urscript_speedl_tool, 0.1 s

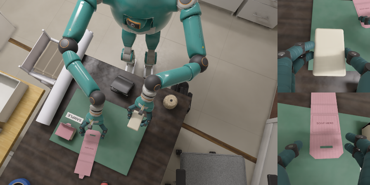R -232 1032 61, -21 73 -65, -97 -9 22, 84, tips 0 -51 145, 12 50 147, -12 50 147. L 6 956 125, -26 78 -58, -91 1 41, 53, tips 0 46 145, 12 -25 146, -12 -24 146. Base. Camera 1919, 1 96 27, 100 -1 0

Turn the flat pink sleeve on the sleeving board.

speedl(in_tool([-0.003, 0.013, 0.039, 0.00, 0.00, 0.00]), a=5) # right
rq_move(84) # right
set_thumb([0.000, 0.000, 0.000]) # right
set_index([0.000, 0.000, 0.000]) # right
set_middle([0.000, 0.000, 0.000]) # right
speedl(in_tool([0.000, 0.000, 0.000, 0.00, 0.00, 0.00]), a=5) # left
rq_move(178) # left
set_thumb([0.000, 0.000, 0.000]) # left
set_index([0.000, 0.000, 0.000]) # left
set_middle([0.000, 0.000, 0.000]) # left
set_base([0.000, 0.000, 0.00])
